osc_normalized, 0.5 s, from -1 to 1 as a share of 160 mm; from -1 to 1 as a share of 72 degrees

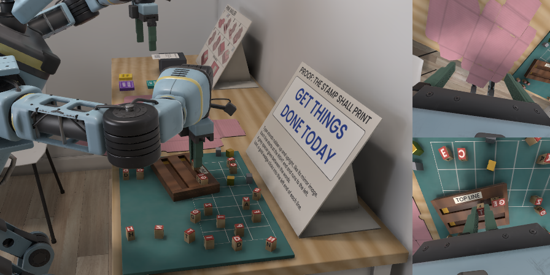R 497 -295 74, 0 1 -100, -3 -100 -1, 14. L 519 137 273, 0 0 -100, 0 -100 0, 110. Base. Camera 74 -1271 620, 38 83 -41, 91 -42 1

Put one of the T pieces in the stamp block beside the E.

[-0.003, -0.027, -0.134, -0.006, -0.004, 0.002, 0.48, 0.000, 0.000, 0.000, 0.000, 0.000, 0.000, -1.00, 0.000, 0.000, 0.000]
